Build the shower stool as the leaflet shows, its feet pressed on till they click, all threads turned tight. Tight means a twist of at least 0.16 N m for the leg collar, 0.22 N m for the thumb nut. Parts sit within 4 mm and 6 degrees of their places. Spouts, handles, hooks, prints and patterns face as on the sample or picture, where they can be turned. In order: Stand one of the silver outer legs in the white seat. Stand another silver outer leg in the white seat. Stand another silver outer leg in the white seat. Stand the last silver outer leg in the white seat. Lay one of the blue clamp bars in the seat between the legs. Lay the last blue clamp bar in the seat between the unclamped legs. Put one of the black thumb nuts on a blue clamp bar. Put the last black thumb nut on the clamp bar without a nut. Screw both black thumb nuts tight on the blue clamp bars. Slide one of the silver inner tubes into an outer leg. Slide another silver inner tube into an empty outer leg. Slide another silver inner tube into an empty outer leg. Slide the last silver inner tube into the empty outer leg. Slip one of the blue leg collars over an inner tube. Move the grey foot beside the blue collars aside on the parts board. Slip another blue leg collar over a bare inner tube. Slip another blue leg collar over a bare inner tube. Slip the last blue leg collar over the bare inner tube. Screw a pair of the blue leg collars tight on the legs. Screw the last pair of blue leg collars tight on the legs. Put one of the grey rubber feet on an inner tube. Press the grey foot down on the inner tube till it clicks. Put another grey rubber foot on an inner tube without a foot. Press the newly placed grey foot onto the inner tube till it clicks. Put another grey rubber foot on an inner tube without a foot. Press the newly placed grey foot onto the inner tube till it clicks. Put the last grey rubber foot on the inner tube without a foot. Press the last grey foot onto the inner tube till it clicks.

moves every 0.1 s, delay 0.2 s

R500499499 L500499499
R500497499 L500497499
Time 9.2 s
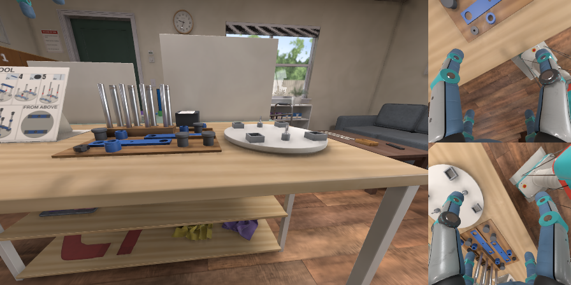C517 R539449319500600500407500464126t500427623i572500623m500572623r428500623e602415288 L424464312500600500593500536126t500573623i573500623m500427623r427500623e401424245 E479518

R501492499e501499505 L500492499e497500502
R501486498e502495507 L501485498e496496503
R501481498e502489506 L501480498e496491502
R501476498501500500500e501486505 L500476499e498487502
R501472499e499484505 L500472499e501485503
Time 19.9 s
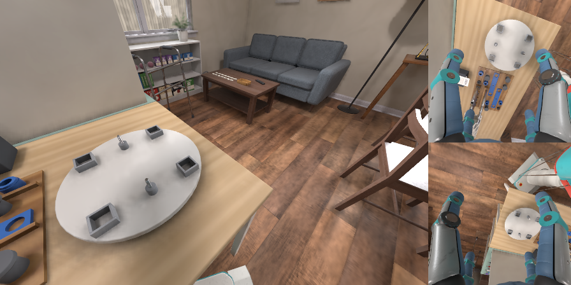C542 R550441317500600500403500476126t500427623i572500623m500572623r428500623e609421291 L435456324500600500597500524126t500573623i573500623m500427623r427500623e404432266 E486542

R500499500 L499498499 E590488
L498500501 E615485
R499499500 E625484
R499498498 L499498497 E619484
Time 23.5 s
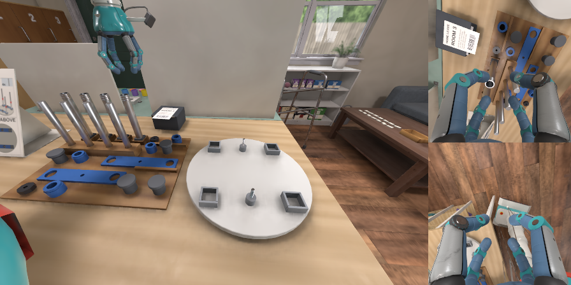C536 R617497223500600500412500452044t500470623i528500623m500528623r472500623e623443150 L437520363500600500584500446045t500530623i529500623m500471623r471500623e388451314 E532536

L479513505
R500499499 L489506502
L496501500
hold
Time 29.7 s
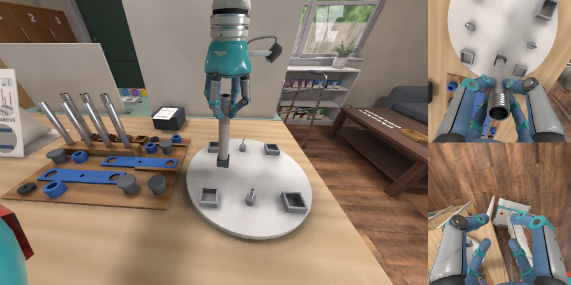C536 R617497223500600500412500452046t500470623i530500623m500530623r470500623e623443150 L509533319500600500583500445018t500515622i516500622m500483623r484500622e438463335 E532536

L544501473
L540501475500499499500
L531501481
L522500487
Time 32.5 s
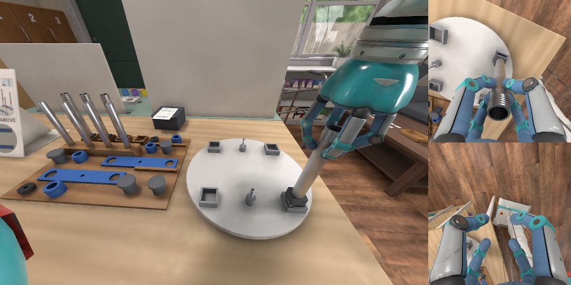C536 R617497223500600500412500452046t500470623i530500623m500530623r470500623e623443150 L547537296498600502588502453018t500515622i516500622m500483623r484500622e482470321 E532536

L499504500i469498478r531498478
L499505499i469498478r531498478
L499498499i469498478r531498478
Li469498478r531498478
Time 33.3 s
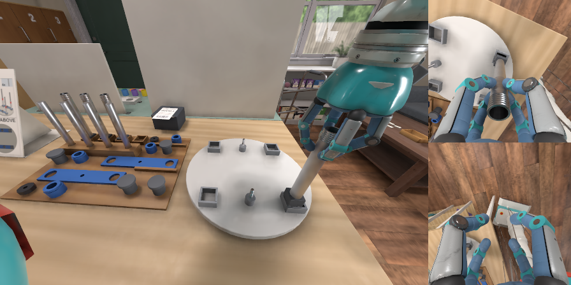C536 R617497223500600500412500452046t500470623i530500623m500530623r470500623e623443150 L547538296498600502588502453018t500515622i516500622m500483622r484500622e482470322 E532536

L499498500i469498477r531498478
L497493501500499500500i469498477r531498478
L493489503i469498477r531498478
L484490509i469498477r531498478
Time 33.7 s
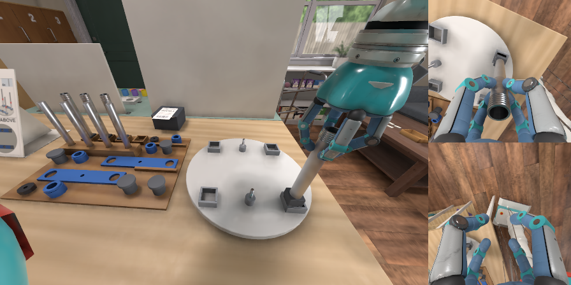C536 R617497223500600500412500452046t500470623i530500623m500530623r470500623e623443150 L547538296498600501588502453018t500515622i516500622m500483622r484500622e482470322 E532536

L477495513i469498477r531498478
L478497512i469498477r531498478
L484498508i469498477r531498478
L492498504i469498477r531498478
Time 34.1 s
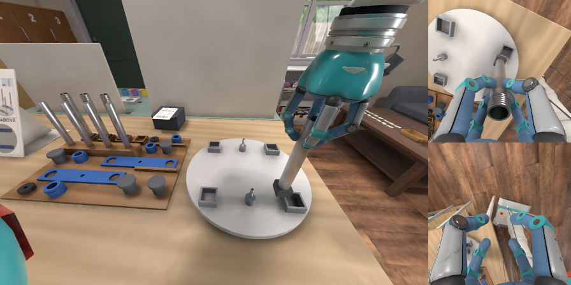C536 R617497223500600500412500452046t500470623i530500623m500530623r470500623e623443150 L540535300498600501589502454018t500515622i516500622m500483622r484500622e476468325 E532536

L497499501i469498477r531498478
Li469498477r531498478
Li469498477r531498478
Li469498477r531498478
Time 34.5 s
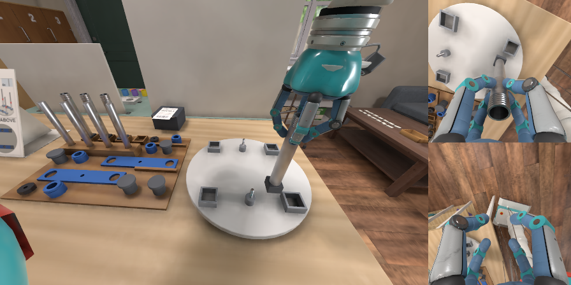C536 R617497223500600500412500452046t500470623i530500623m500530623r470500623e623443150 L537535302498600501589502454018t500515622i516500622m500483622r484500622e471467328 E532536

Li469498477r531498478
Li469498477r531498478
L501498499i469498477r531498478
Li469498477r531498478
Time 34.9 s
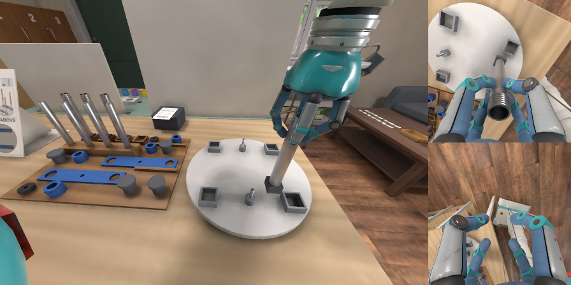C536 R617497223500600500412500452046t500470623i530500623m500530623r470500623e623443150 L537535302498600501589502454018t500515622i516500622m500483622r484500622e471467328 E532536

Li469498477r531498478
Li469498477r531498478
Li469498477r531498478
L503499497i469498477r531498478
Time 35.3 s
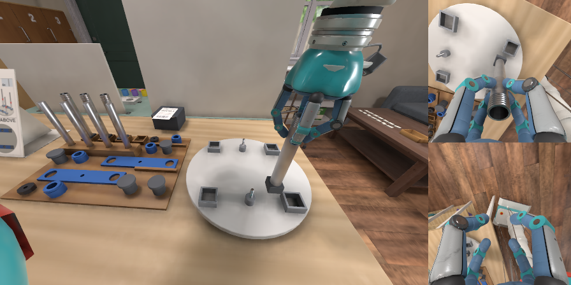C536 R617497223500600500412500452046t500470623i530500623m500530623r470500623e623443150 L537535302498600501589502454018t500515622i516500622m500483622r484500622e472467327 E532536

L510499493i469498477r531498478
L518499489i469498477r531498478
L523499486499499499500i469498477r531498478
L520502488i469498477r531498478
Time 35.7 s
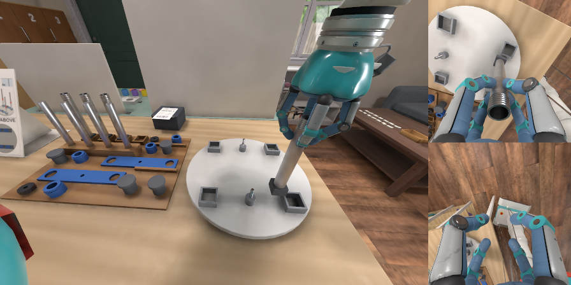C536 R617497223500600500412500452046t500470623i530500623m500530623r470500623e623443150 L540535300498600501589502454018t500515622i516500622m500483622r484500622e474468326 E532536

L512506493i469498477r531498478
L505506497i469498477r531498478
Li469498477r531498478
Li469498477r531498478
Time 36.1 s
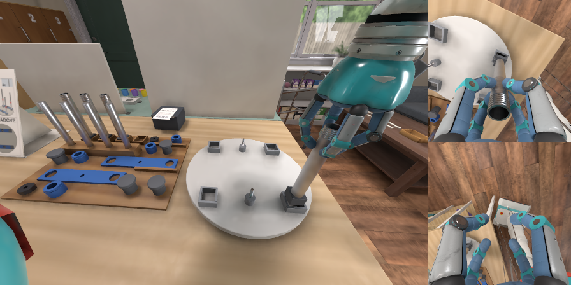C536 R617497223500600500412500452046t500470623i530500623m500530623r470500623e623443150 L547537296499600500589501454018t500515622i516500622m500483622r484500622e481470322 E532536

L499499499i469498477r530498478
Li469498477r530498478
Li469498477r530498478
Li469498477r531498478
L500500500i469498477r530498478
L501502500i469498477r530498478
L500503500i469498477r530498478
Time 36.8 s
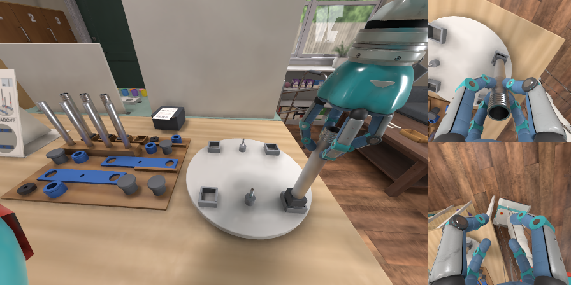C536 R617497223500600500412500452046t500470623i530500623m500530623r470500623e623443150 L547538296499600501589501454018t500515622i516500622m500483622r484500622e482470322 E532536

L500504499i469498477r530498478
L500504499i469498477r531498478
L500504499i469498477r530498478
L499503500i469498477r530498478
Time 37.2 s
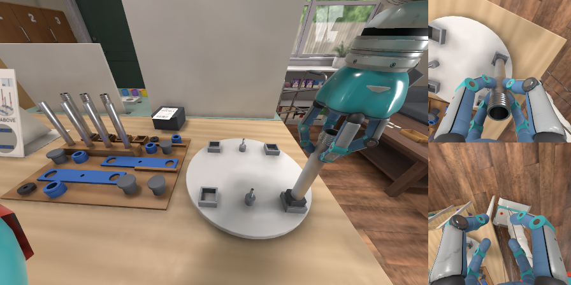C536 R617497223500600500412500452046t500470623i530500623m500530623r470500623e623443150 L548540297499600501589501454018t500515622i516500622m500483622r484500622e482471322 E532536

L499503500i469498477r530498478
L500504500t500479486i469498477r530498478
L500504499i469498477r530498478
L499504499i469498477r530498478
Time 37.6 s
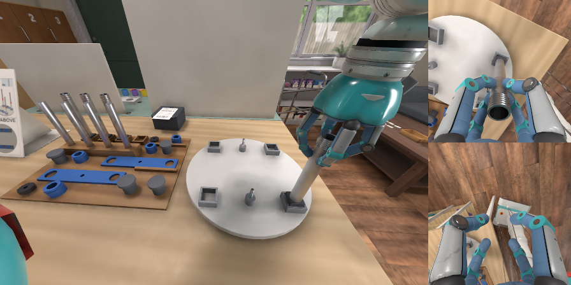C536 R617497223500600500412500452046t500470623i530500623m500530623r470500623e623443150 L548542297499600500589501454018t500515622i516500622m500483622r484500622e482472322 E532536

L499503499i469498477r530498478
L500498499i469498478r530498479
L500498500i469498478r530498479
L500499500i469498478r530498479
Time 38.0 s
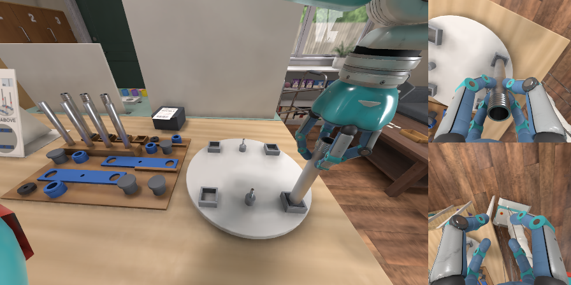C536 R617497223500600500412500452046t500470623i530500623m500530623r470500623e623443151 L548543296499600501589501454018t500515622i516500622m500483622r484500622e482473321 E532536

Li469498478r530498479
Li469498478r530498479
Li469498478r530498479
Lt500481488i472498480m500530479r528498481
L499499499500501500500t500491495i486499493m500515492r514499493
Lt500501500i500500501m500500501r500500501
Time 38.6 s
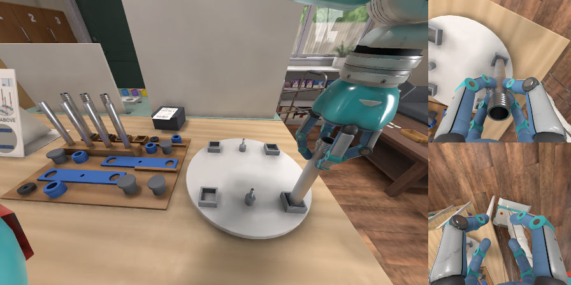C536 R617497223500600500412500452046t500470623i530500623m500530623r470500623e623443150 L548543296499600501589501454018t500515622i516500622m500483622r484500622e482473321 E532536

L499499500500502500500t500502500i501500500m500498500r499500500
Lt500502500i502500500m500497500r498500500
L499493499t500503500i503500499m500497499r497500499
L500482499500498500500t500510500i510500499m500491499r490500499
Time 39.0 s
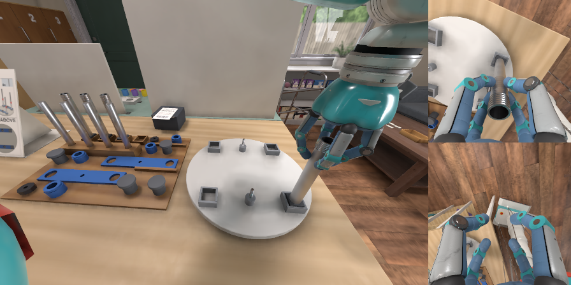C536 R617497223500600500412500452046t500470623i530500623m500530623r470500623e623443150 L548543297499600501588501452023t500518623i518500623m500481623r482500623e482473321 E532536

L499468500t500511500i511500500m500490500r489500500
L496458501500498499500
L483465508501496499500
L466480517500493500500
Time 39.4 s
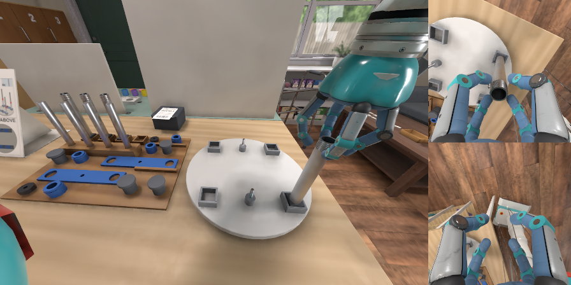C536 R617497223500600500412500452046t500470623i530500623m500530623r470500623e623443150 L547534297499600500589501454041t500527623i527500623m500473623r473500623e481469322 E532536

L455493523500492500500
L452498525500491500500
L452500524500490500500
L452500524500490500500
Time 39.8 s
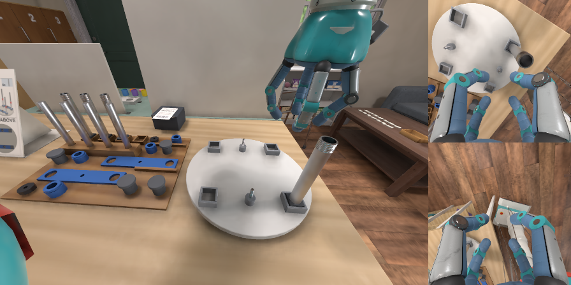C536 R617497223500600500412500452046t500470623i530500623m500530623r470500623e623443150 L533527304500600501593500463045t500529622i530500623m500471623r471500623e469463329 E532536

L452500525500491501500
L452500525500491501500
L452500524500491500500
L452499524500491500500
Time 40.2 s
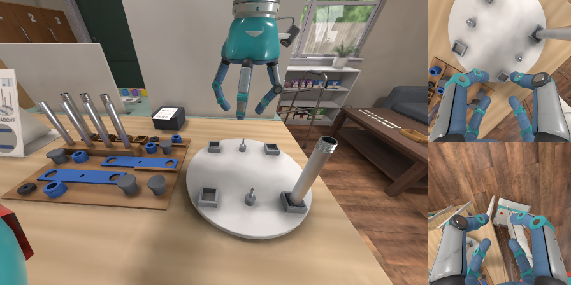C536 R617497223500600500412500452046t500470623i530500623m500530623r470500623e623443150 L512527315499600501597501477045t500529622i530500623m500470623r470500623e446462334 E532536

L451499525500491500500e449491492
L451500525500490501500
L452500524500490500500
L452499524500491500500
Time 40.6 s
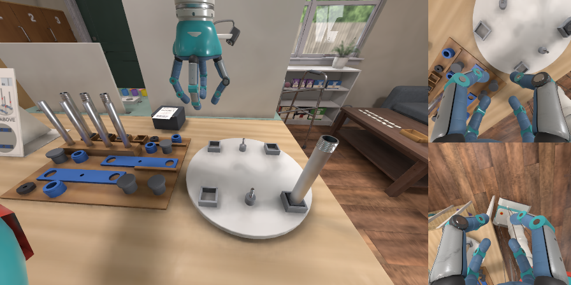C536 R617497223500600500412500452046t500470623i530500623m500530623r470500623e623443150 L491527326500600500600500491045t500529622i530500623m500470623r470500623e423459333 E532536

L452500524500491500500
L452500524500491501500
L452499525500490501500
L452499525500490500500e469490478
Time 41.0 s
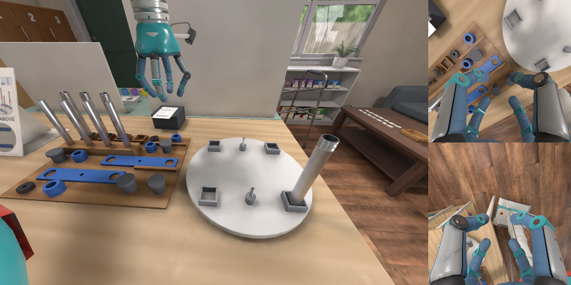C536 R617496223500600500412500452046t500470623i530500623m500530623r470500623e623443150 L471527336500600500600500505045t500529622i530500623m500470623r470500623e403456325 E532536

L452500524500491500500e474489479
L452500524500491500500
L452500524500491500500
L452499524500491500500
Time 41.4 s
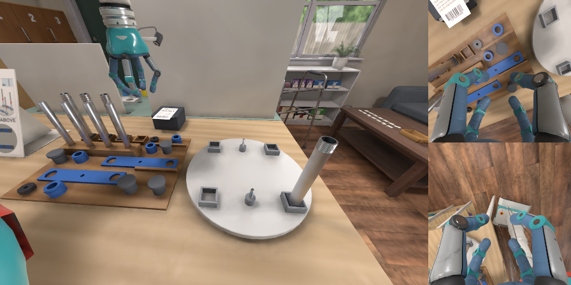C536 R617497223500600500412500452046t500470623i530500623m500530623r470500623e623443150 L450528347500600500598500519045t500529622i530500623m500470623r470500623e390453316 E532536

L452500524500490501500
L452500524500490500500
L454499523500491500500
L456499522500492500500
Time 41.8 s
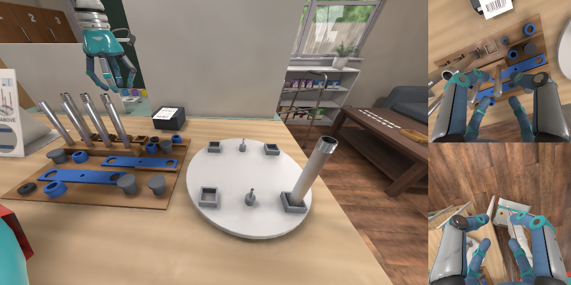C536 R617497223500600500412500452046t500470623i530500623m500530623r470500623e623443151 L429528357500600500594500533045t500529622i530500623m500470623r470500623e382451309 E532536

L465499518500493500500
L474500512500495500500
L485499507
hold
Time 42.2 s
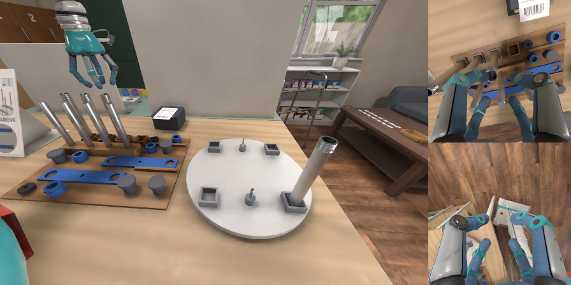C536 R617497223500600500412500452046t500470623i530500623m500530623r470500623e623443150 L413529366500600500590500544045t500529622i530500623m500470623r470500623e380451306 E532536

hold
hold
hold
L501506500500499500500
